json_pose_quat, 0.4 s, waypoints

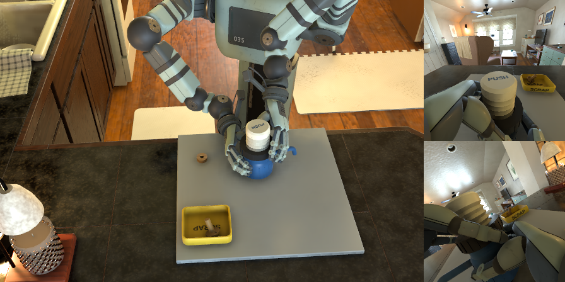R 498 174 967, 22 96 -16, 98 -22 2, 73, tips 13 -3 105, 17 83 105, 3 82 106, -11 82 103. L 497 173 1009, 57 -39 -72, -56 -83 0, 81, tips 7 23 97, 18 -95 102, 3 -98 104, -12 -102 97. Base. Camera 1273 393 1799, -66 -29 -69, -38 93 -3
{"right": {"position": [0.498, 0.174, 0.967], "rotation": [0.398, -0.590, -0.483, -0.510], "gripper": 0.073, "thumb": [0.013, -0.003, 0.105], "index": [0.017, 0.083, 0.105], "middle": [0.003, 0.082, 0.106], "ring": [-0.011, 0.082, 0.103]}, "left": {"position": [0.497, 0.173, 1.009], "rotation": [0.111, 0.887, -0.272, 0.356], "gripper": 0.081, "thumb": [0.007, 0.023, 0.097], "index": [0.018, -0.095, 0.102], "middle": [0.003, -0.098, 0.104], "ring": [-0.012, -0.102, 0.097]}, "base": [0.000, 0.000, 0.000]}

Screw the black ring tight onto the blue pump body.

{"right": {"position": [0.497, 0.173, 0.966], "rotation": [0.397, -0.591, -0.484, -0.509], "gripper": 0.058, "thumb": [0.012, 0.025, 0.106], "index": [0.016, 0.070, 0.106], "middle": [0.005, 0.068, 0.106], "ring": [-0.010, 0.076, 0.104]}, "left": {"position": [0.497, 0.175, 1.010], "rotation": [0.005, 0.926, -0.015, 0.376], "thumb": [0.007, 0.024, 0.097], "index": [0.018, -0.097, 0.101], "middle": [0.003, -0.099, 0.104], "ring": [-0.012, -0.101, 0.098]}}
